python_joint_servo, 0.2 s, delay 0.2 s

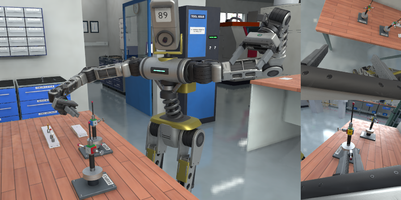R joints 73 59 -88 77 -17 65 -119, 498 -197 145, 7 96 -28, 94 3 34, 12. L joints 82 122 -40 101 -50 95 -23, 239 491 400, 61 -29 -74, -37 -93 6, 110. Torso joints 473. Base. Camera 1138 839 486, -73 -64 -23, -66 75 -1
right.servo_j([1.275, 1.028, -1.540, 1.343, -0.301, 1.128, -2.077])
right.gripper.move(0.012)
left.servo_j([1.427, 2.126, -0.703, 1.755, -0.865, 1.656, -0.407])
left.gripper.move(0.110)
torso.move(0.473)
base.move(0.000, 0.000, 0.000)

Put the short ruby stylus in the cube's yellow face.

right.servo_j([1.075, 0.879, -1.436, 1.349, -0.087, 1.040, -2.434])
right.gripper.move(0.009)
left.servo_j([1.427, 2.126, -0.702, 1.755, -0.865, 1.656, -0.407])
